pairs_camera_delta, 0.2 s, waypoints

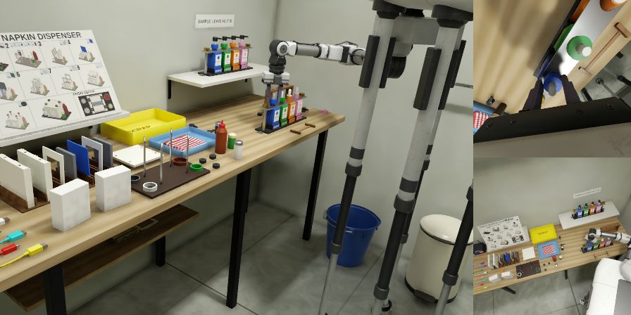R 161 -254 1848, -8 93 37, 98 1 18, 36. Base. Camera 581, 8 -92 -38

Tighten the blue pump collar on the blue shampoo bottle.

position x=+0 y=+0 z=+0 rotation rx=+0.0 ry=+0.5 rz=+0.2 grip=-36 | base forward=+0 left=+0 turn_left=+0.0
